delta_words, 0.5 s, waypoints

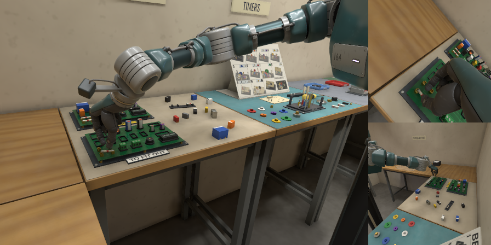R -183 277 522, -2 100 0, -78 -2 63, 2, tips 15 34 123, 16 58 125, 6 43 74, -10 40 66, -21 39 59. Base. Camera 1178, 2 38 93, 100 -5 0

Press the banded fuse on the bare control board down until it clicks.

R right 1 down 7 cw 21 tipright 1 open 3t500499501i500503501m500500501r500500499l500501500 B500500500
